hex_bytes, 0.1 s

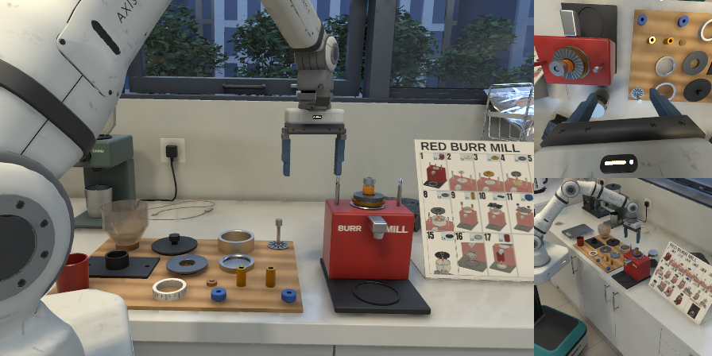R 94 147 773, 1 100 0, -99 1 -12, 95. Base. Camera 1158, 0 21 98, 100 -2 0

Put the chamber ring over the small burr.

7A18818807F87F771E233800800800
